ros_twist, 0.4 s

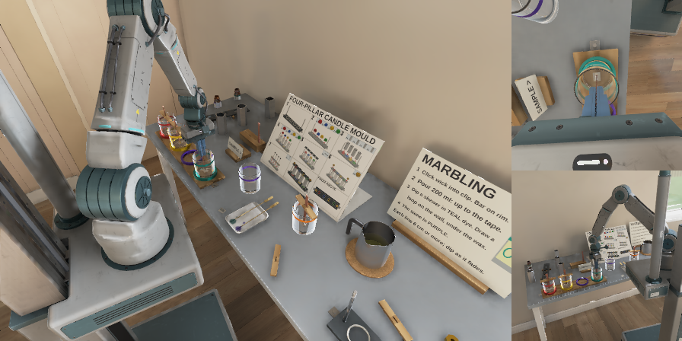R 327 386 117, 0 0 -100, -99 -17 0, 1. Base. Camera 136 -510 784, 32 69 -65, 90 -44 -2

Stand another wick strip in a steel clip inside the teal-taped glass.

twist: {linear: {x: -0.002, y: 0.000, z: -0.001}, angular: {x: 0.00, y: 0.00, z: 0.00}}
gripper: {position: 0.016}
cmd_vel: {linear: {x: 0.000, y: 0.000}, angular: {z: 0.000}}
